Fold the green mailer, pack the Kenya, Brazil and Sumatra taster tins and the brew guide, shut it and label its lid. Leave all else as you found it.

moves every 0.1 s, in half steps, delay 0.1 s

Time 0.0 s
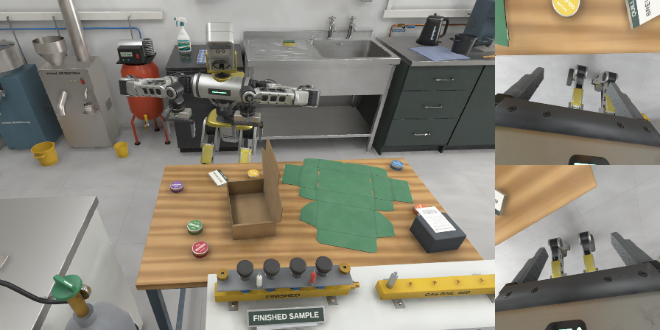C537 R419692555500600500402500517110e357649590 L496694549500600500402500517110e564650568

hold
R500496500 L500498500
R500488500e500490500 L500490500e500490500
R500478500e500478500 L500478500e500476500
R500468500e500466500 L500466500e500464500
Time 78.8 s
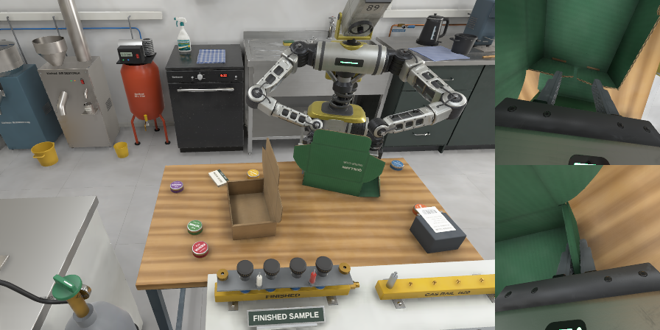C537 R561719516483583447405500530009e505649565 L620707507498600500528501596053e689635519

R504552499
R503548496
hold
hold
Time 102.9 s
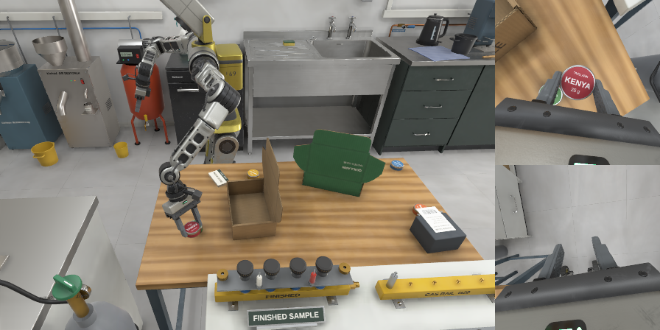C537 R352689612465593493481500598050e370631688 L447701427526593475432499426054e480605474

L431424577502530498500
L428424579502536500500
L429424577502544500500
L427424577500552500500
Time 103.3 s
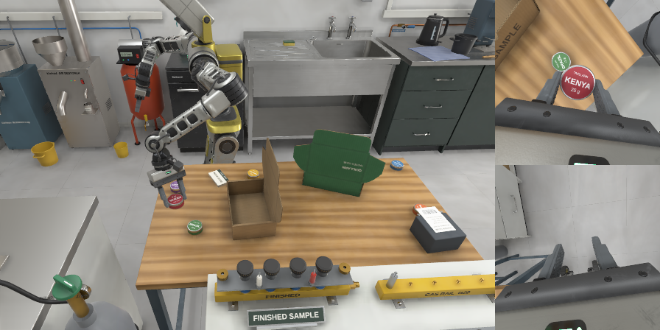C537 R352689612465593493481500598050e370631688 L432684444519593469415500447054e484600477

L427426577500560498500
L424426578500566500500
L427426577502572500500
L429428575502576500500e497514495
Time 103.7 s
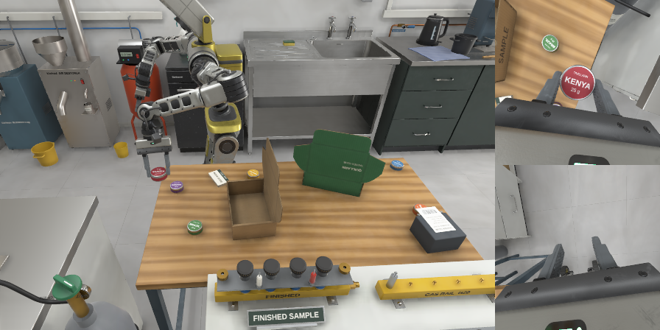C537 R352689612465593493481500598050e370631688 L417668460503593464400500492054e485600477

L432434572500578500500
L435438568500580500500
L439442565500580498500
L442444561500580500500
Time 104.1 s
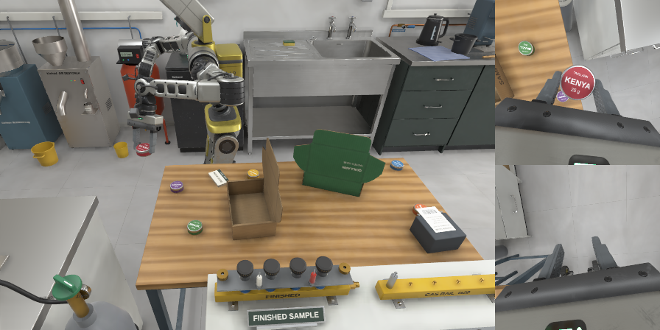C537 R352689612465593493481500598050e370631688 L403654475483593468413500549054e482603475

L446446560502580500500
L449448559502580500500
L451452557500580500500
L454454556500578500500
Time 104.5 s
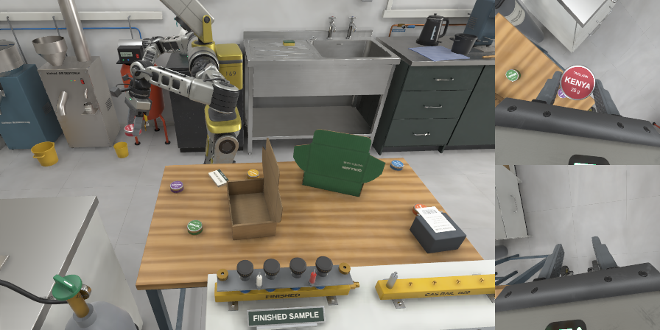C537 R352689612465593493481500598050e370631688 L392643488468593484455500589054e475608472

L465464542500562500500
L484482519500530500500
L497496504500508500500
L500500500
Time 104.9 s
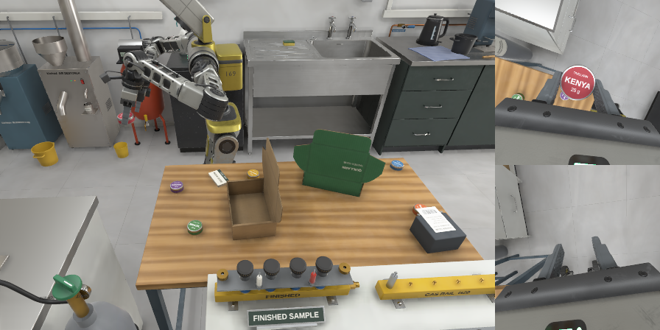C537 R352689612465593493481500598050e370631688 L387638493465593494482500598054e469611470

hold
B500500502
B500500507
B500500515
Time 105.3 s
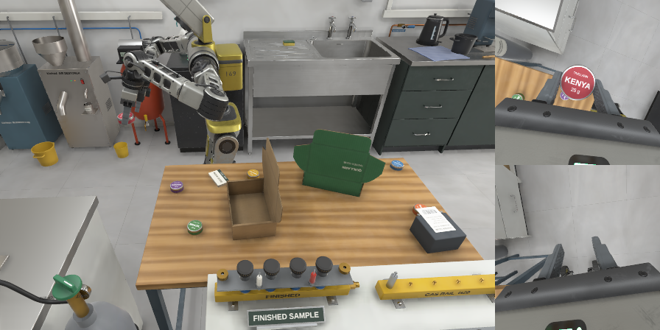C537 R352689611465593493480500598050e369631687 L388638493465593493481500598054e470611470

B500500524
R500500498 B500500532
L502500498 B500500539
B500500546
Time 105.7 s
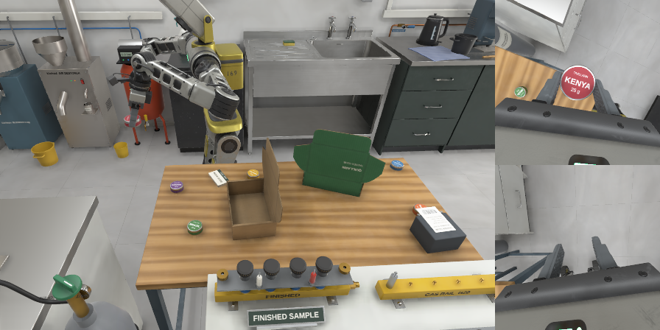C537 R351689602466593490472500596050e361631679 L398638487466593490472500596054e482611472

B500500553
B500500560
R500500498 B500500565
L502500500 B500500570
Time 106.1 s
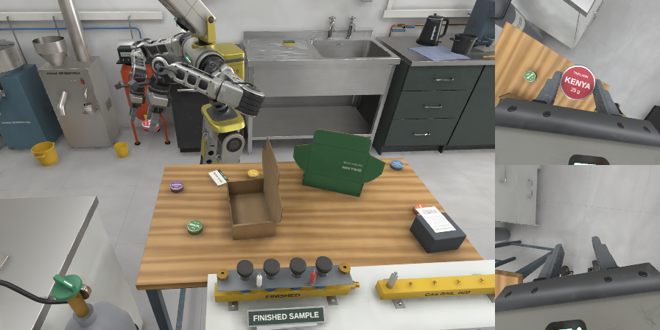C537 R352689583468593484456500590050e349631661 L419638478468593484456500590054e504611478

B500500574
B500500578
B500500581
B500500583
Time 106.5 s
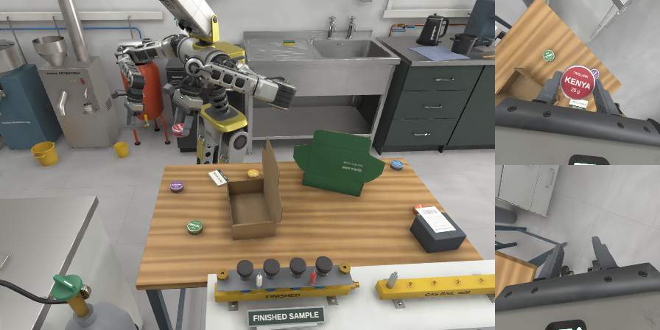C537 R359689560473593477436500577050e338631634 L448638473472593477436500577054e531611493

B500500584
B500500584
B500500584
B500500583
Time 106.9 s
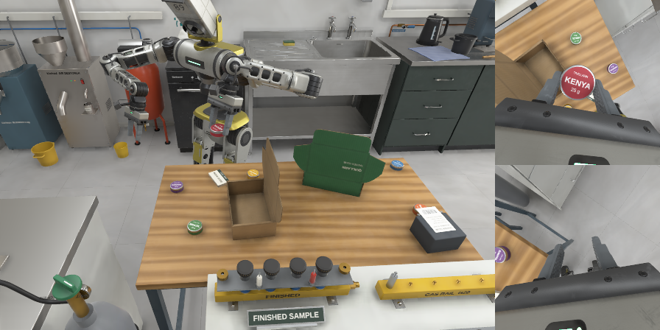C537 R372689537479593471419500559050e333631604 L480638475479593471419500559054e555611515

B500500580
B500500577
B500500574
B500500570
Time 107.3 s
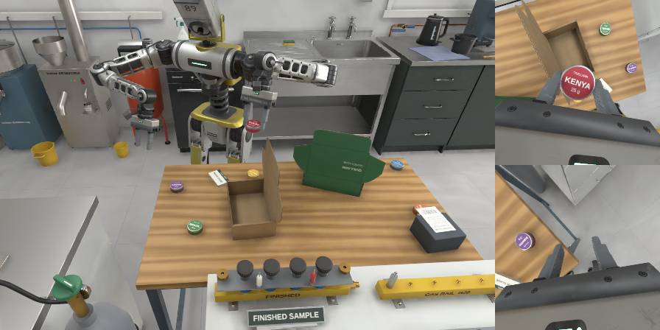C537 R389689519486593467408500538050e336631575 L508638484486593467408500539054e572611540

B500500565
B500500559
B500500553
B500500546
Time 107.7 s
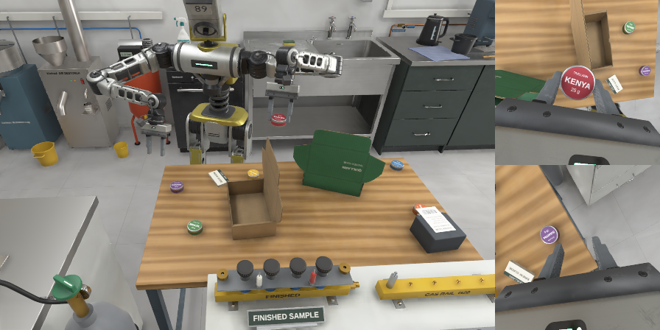C537 R405689508493593465402500521050e342631554 L528638495492593465402500521054e581611562

R498500500 B500500539
L498500500 B500500531
B500500523
B500500515
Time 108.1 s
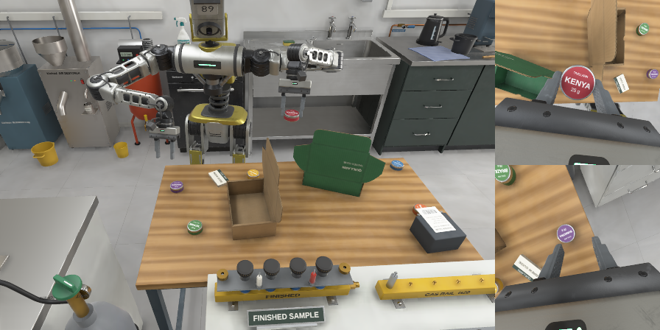C537 R414689504496593465401500511050e347631543 L538638502496593465401500512054e584611574

R498500502 L498500498
hold
hold
hold
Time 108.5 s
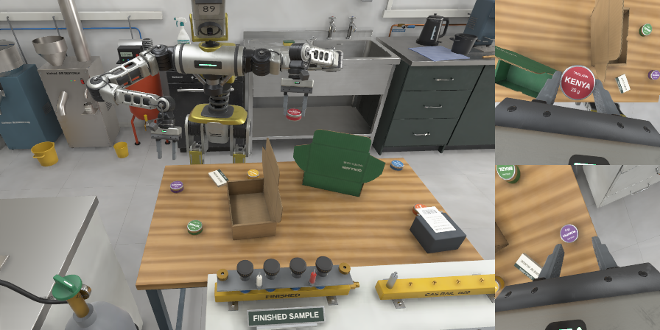C537 R414689503496593464401500510050e347631542 L539638503496593465401500511054e584611574

hold
L537522528e500468578
L572544554e491442641
L594558561e477442648
L598566549500502500500e470462612
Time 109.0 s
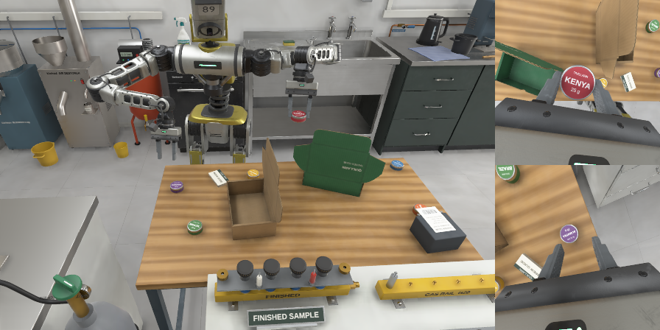C537 R415689503497593464401500510050e347631542 L548644510496593464401500511054e582603596

L600574531e476482575
L600578519
L600580509500502498500
L598584502
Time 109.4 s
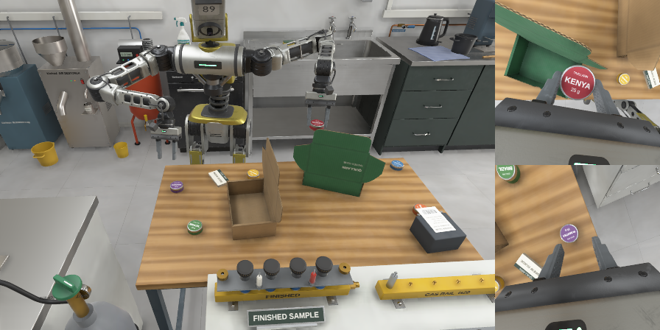C537 R414689503497593464401500510050e347631542 L570661516495593465401499512054e579600607

L595586495
L591590493
L589592494498502500500
L583588495
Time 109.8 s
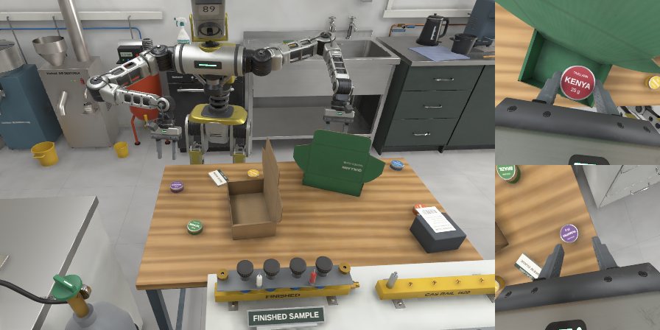C537 R415689503497593464401500510050e347631542 L590680515495593465401500513054e581604601

L554556497
L519522496500500498500
L500502498
hold
